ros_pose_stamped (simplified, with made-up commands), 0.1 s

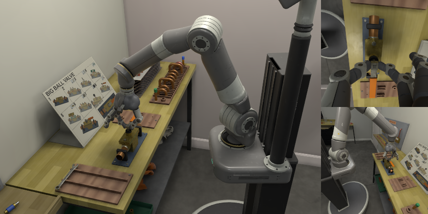R 530 -126 128, 7 -2 -100, 96 -26 8, 11, tips 0 -19 175, 30 95 176, 0 16 177, -30 94 176. Base. Camera 306 1044 932, 5 -85 -52, -100 -3 -4
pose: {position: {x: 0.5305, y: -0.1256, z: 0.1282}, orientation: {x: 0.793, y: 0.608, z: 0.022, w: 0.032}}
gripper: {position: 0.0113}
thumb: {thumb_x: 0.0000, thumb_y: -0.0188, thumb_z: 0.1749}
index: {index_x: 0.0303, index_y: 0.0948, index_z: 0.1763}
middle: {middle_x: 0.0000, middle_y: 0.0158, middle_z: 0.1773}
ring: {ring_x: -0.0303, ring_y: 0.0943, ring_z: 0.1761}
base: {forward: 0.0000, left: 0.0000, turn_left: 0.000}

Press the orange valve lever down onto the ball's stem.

pose: {position: {x: 0.5301, y: -0.1253, z: 0.1266}, orientation: {x: 0.792, y: 0.609, z: 0.022, w: 0.032}}
gripper: {position: 0.0005}
thumb: {thumb_x: 0.0000, thumb_y: 0.0068, thumb_z: 0.1622}
index: {index_x: 0.0303, index_y: 0.0947, index_z: 0.1764}
middle: {middle_x: 0.0000, middle_y: -0.0227, middle_z: 0.1554}
ring: {ring_x: -0.0303, ring_y: 0.0940, ring_z: 0.1762}
